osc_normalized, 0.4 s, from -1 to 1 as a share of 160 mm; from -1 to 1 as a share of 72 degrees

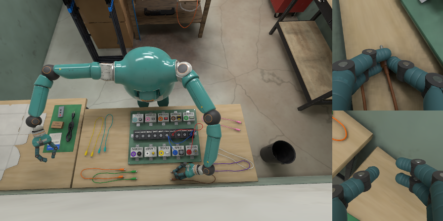R 525 -601 967, 80 15 -58, 47 -77 44, 21, tips 0 -20 146, 12 19 147, -12 18 146. L 627 168 836, 2 -77 -64, -84 34 -43, 0, tips 0 7 142, 12 -4 145, -12 -15 147. Base. Camera 644 110 1951, -38 1 -93, 3 100 -1

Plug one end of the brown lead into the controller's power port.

[0.000, 0.000, 0.000, 0.000, 0.000, 0.000, 0.66, 0.000, 0.000, 0.000, 0.000, 0.000, 0.000, 0.000, 0.000, 0.000, -0.002, -0.002, 0.106, 0.000, 0.000, 0.000, 1.00, 0.000, -0.042, -0.025, 0.000, 0.032, -0.018, 0.000, 0.044, -0.021, 0.000, 0.000, 0.000]
